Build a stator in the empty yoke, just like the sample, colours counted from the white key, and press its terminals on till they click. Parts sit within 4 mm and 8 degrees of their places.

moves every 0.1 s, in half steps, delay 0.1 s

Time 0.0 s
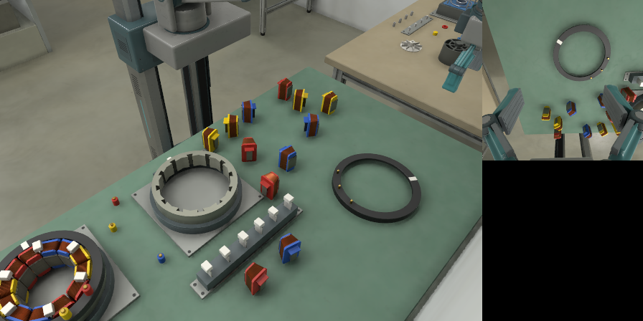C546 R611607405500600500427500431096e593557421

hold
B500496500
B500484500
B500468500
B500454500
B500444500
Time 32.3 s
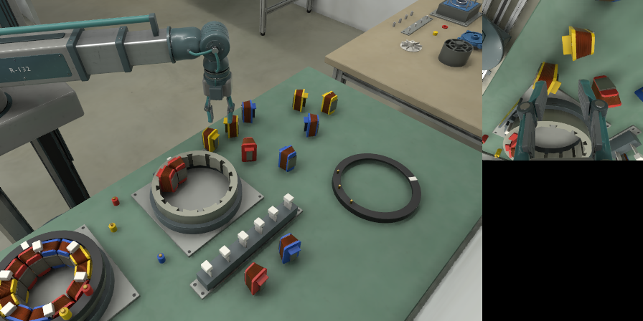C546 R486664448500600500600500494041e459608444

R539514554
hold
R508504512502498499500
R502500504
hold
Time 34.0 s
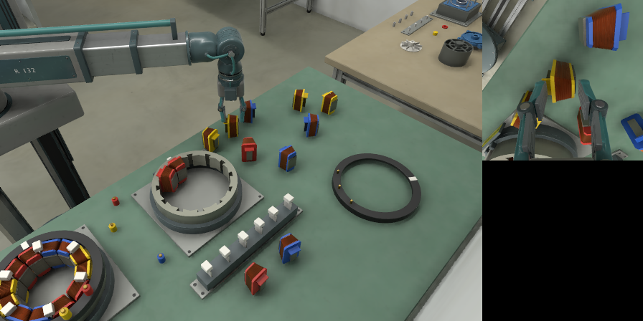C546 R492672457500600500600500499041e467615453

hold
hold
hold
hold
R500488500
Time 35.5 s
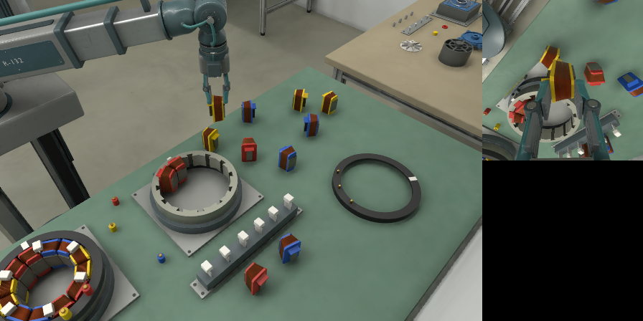C546 R482643440500600501600500505029e459591441

R420478370498486501500
R420480370500486500500
R420480370500486500500
R420482370500484500500
R420488370498484501500
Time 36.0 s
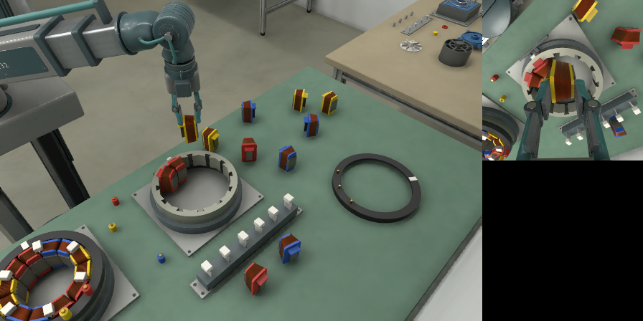C546 R465638411500600501599500516029e441587415

R426510381498486501500
R437544398498490501500
R454568427498492501500
R474572457
R488556481
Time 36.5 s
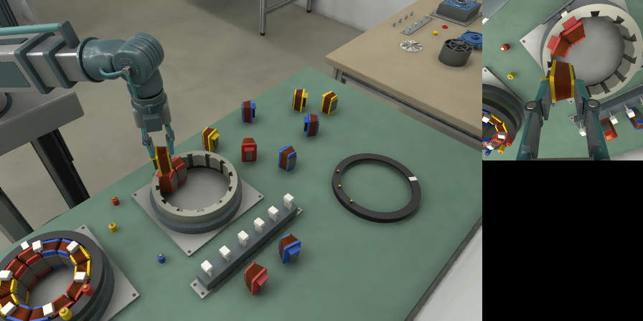C546 R453646393500600501597500523029e430594400

hold
R499512498
hold
hold
hold
R498512501
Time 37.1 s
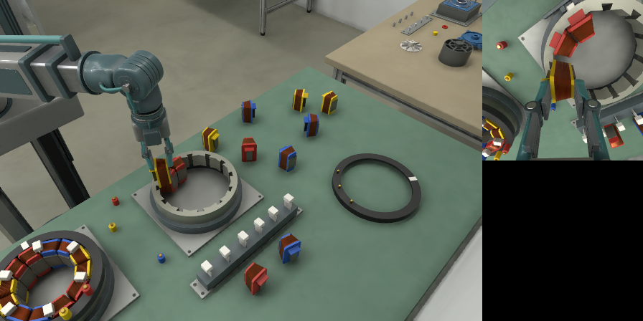C546 R452651392500600500597500523029e429597400

R498524501
R498534501
R498534501
R498530501
R497526499
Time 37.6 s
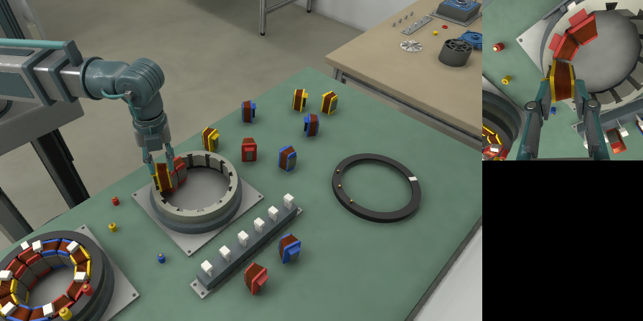C546 R452655392500600500597500523029e429601400

R497524499
R497524499
R500524500
R500522500
R500522500
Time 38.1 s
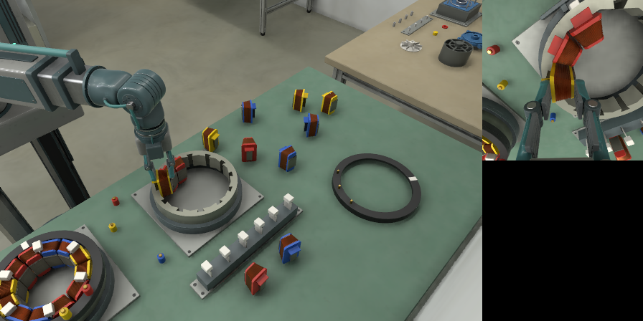C546 R452661392500600500597500523029e429606400

R500522500
R500524500
R500522500
R500522500
R500520500
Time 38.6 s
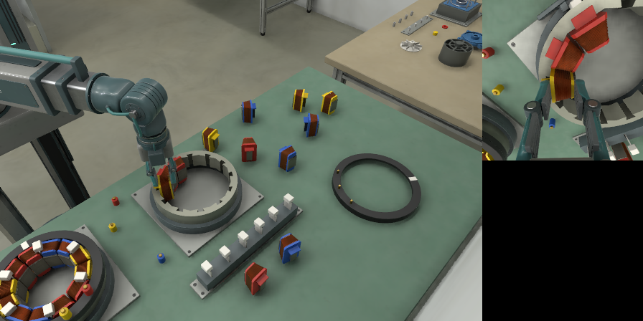C546 R452666392500600500597500523029e429610400

hold
R500506500
hold
hold
R498500501500500500512
hold
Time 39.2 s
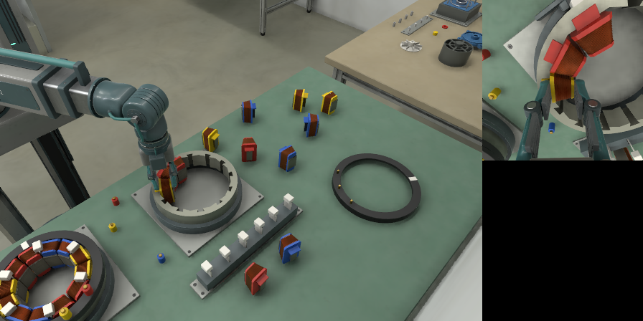C546 R452669392500600500597500523029e429612400

hold
R500500500
hold
hold
R500496500
R500480500
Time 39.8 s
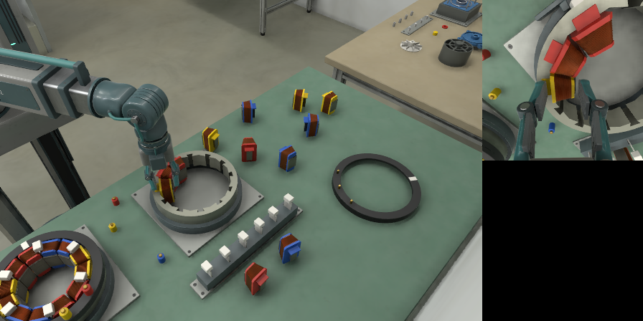C546 R452669392500600500597500523041e429612400

R501456502
R505422511500504500500
R511398526500512500500
R525402554500524500500
R536428580500536500500
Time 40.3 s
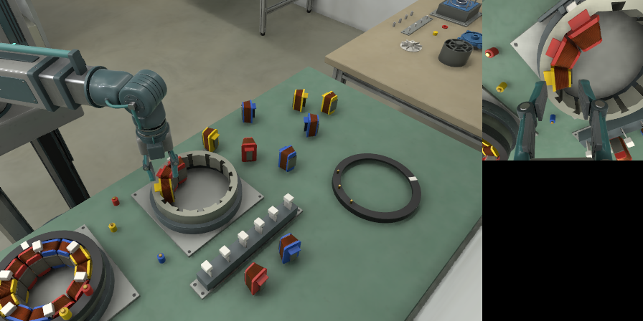C546 R453659393500600500598500522041e429604401

R547472602500546500500
R553508612500552500500
R554534616500554500500
R554546616502552499500
R554550616502552499500
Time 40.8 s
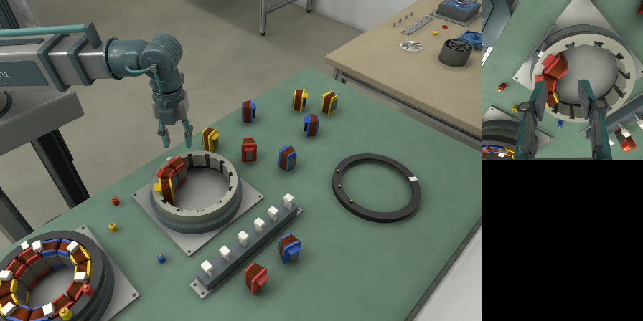C546 R462653414500600499599500488041e439601420

R554552614502552499500
R553550612502552499500
R549548605502550499500
R540538587502540499500
R529528566500530500500
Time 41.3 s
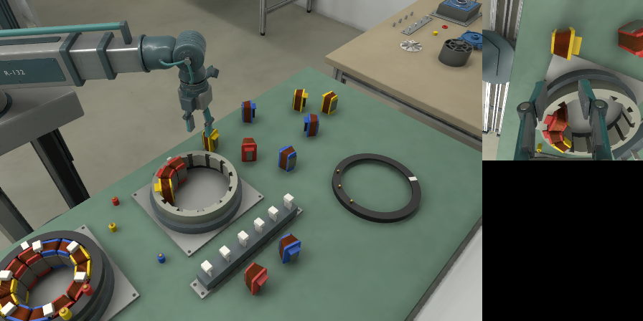C546 R473663436500600500589500455041e449608437

R517516538500518500500
hold
hold
hold
hold
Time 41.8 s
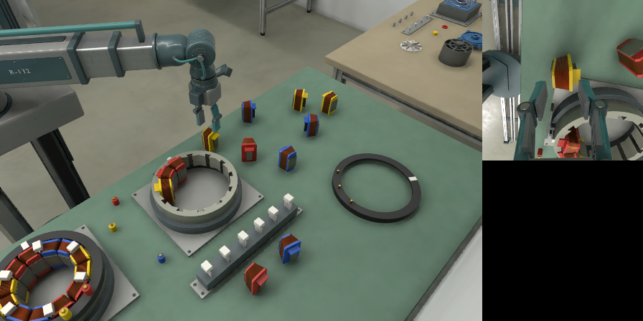C546 R476666442500600500584500446041e451610441

R500512500
R500526500
R500534500
R500534500
R500524500
hold
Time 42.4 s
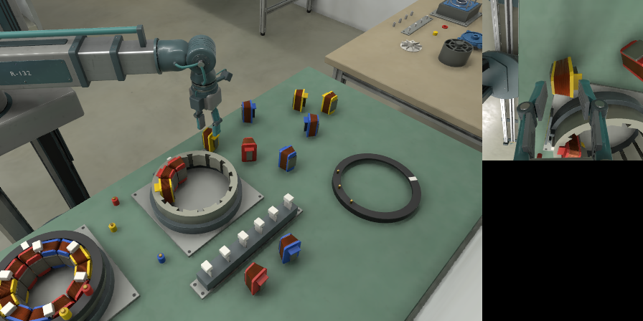C546 R476671442500600500584500446041e451615441

hold
hold
hold
R500500500502500499460
hold
hold
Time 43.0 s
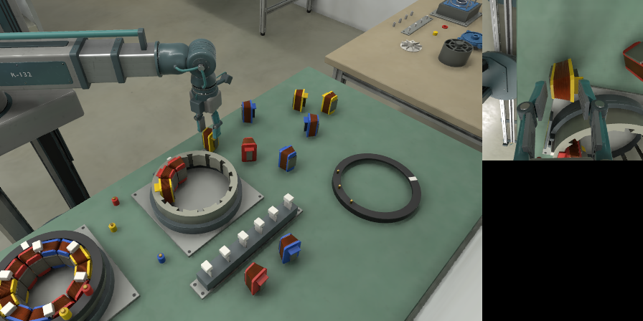C546 R476672442500600500584500446040e451615441

R500500500500500500500
hold
hold
R500488500
R500470500
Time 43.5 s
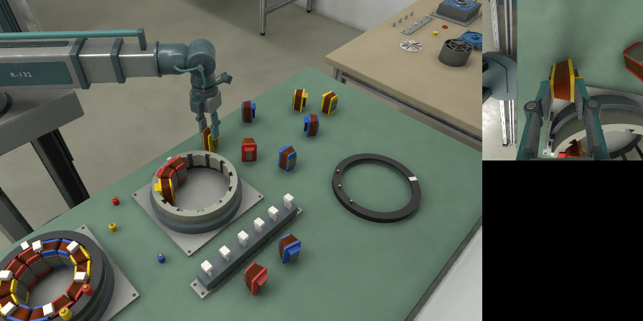C546 R476672442500600500584500446029e451615441

R499436498
R498402496500504500500
R495376487500512500500
R491368473500524500500
R486386460500534500500
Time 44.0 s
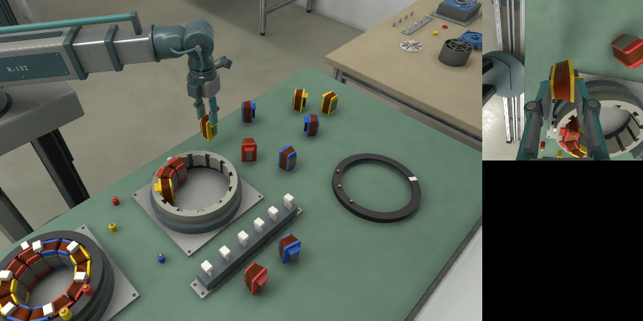C546 R475657441500600500582500443029e450605440

R484416450500544500500
R484448446500548500500
R482470442500552500500
R482482442500552500500
R479488441500552500500
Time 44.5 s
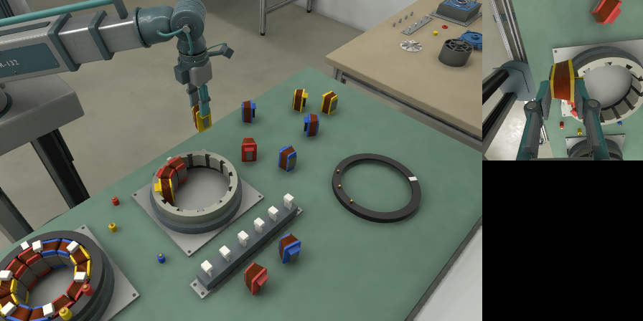C546 R472643430500600501558500419029e447591431

R482488442498552501500
R482488442498552501500
R482488442498552501500
R481488440500552500500
R479488441500552500500
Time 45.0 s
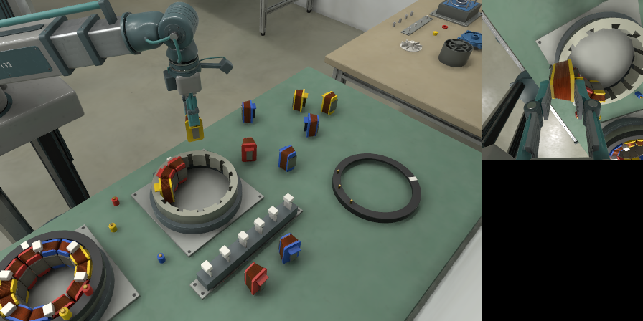C546 R469641420500600500529500404029e444590423

R479488441500552500500
R480488443500552500500
R482490442500552500500
R482490442500552500500
R482490442500552500500
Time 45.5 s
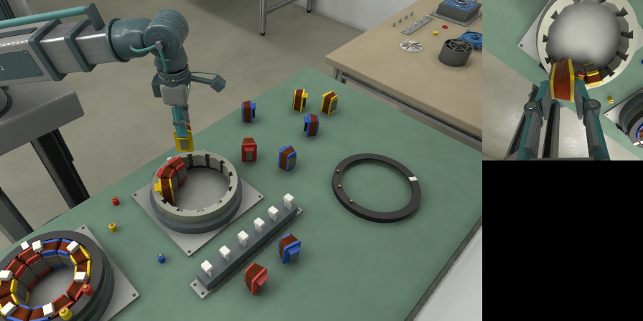C546 R464639407500600501490501401029e440588412

R481488440498552501500
R481488440498550501500
R481488440498550501500
R482488442500552500500
R480490443500552500500
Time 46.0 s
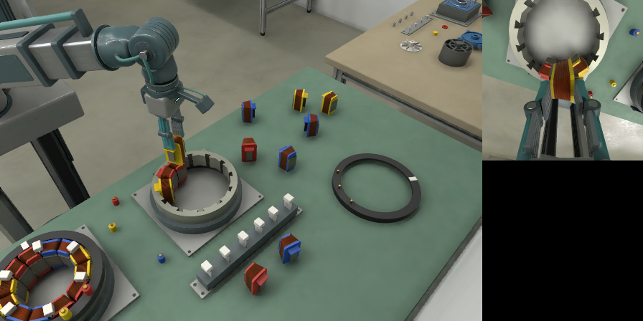C546 R461638396500600500459500409029e438587404

R480494443500552500500
R482516446500548500500
R484552452500542500500
R489574465498532501500
R494576479
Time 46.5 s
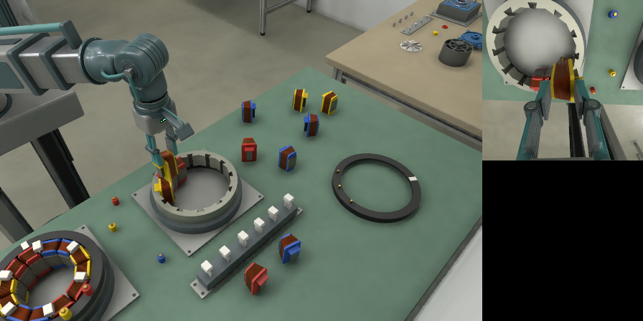C546 R457643385500600500430500428029e434591394

R495554491
R496530497
hold
R500502500
hold
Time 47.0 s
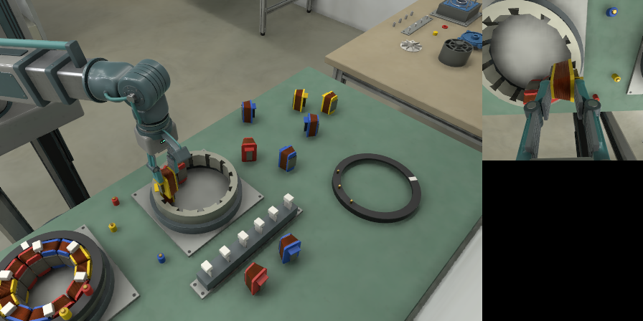C546 R457650384500600500428500431029e434597393

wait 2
R500512500
R500524500
R497534499502502499500
R497534499
R497530499
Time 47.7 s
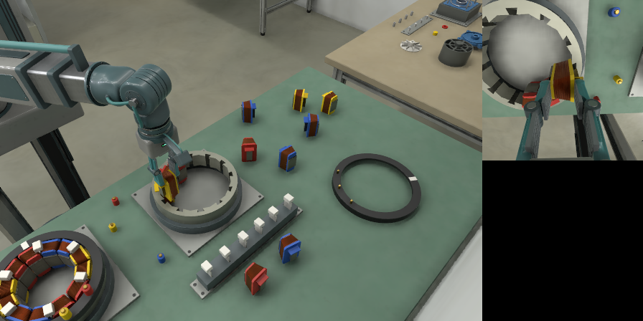C546 R457654384500600500428500431029e434600393

R497526499
R499524498
R499524498
R500524500
R500522500
